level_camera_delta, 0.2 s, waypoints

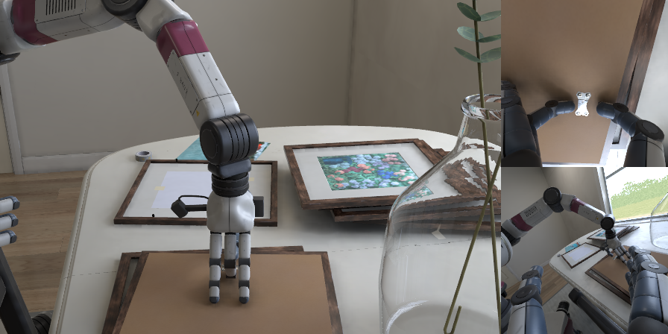R -340 295 644, 52 7 85, 82 24 -52, 126, tips 0 -75 145, 23 74 147, 0 74 147, -23 74 147. L -33 547 890, 1 100 1, 3 -1 100, 29, tips 0 26 129, 23 -101 130, 0 -21 130, -23 -102 129. Camera 1333, 0 38 93, 100 1 0

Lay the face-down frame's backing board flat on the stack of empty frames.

R501500500 L499495501501500500503t500500501i500498497m500498502r500500500
